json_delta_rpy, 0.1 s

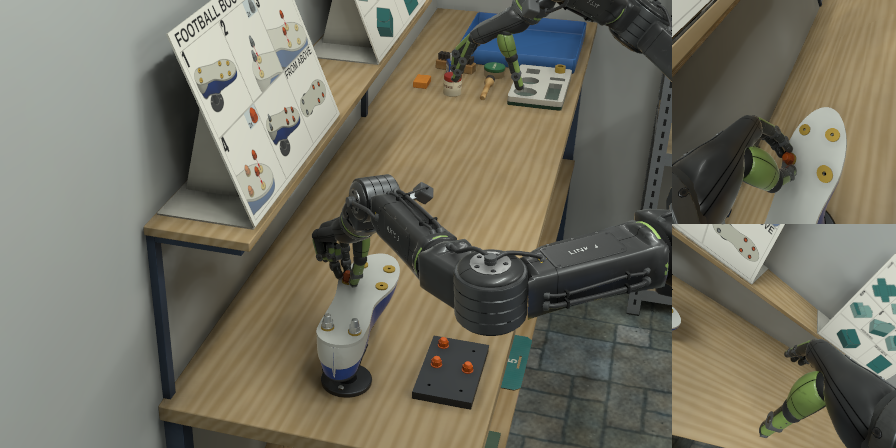R 468 -213 361, 0 0 -100, 100 0 0, 96, tips 15 -12 123, 21 106 124, 4 106 125, -13 107 122, -28 104 102. L 581 173 141, 0 1 -100, -80 60 1, 17, tips 16 -30 124, 24 -62 125, 7 -63 125, -10 -43 56, -22 -42 50. Base. Camera 21 1531 1074, 34 -80 -49, -92 -39 0

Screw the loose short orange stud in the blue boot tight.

{"right": {"position": {"x": 0.2, "y": -0.4, "z": -0.2}}, "left": {"position": {"x": 0.3, "y": -0.4, "z": -0.1}, "rotation": {"roll": 0.0, "pitch": 0.0, "yaw": 8.9}}}
